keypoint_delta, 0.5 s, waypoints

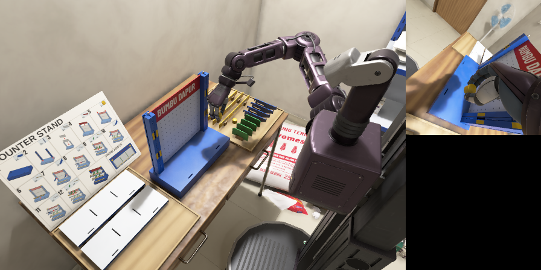R 64 673 760, 0 100 1, -66 1 -75, 15, tips 13 24 104, 20 52 105, 5 52 105, -9 35 47, -18 35 42. Base. Camera 873, 0 72 70, 100 0 0

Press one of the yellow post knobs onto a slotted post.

R389371408489500487509499510t501512496i499495498m500494498r500500500l500500500
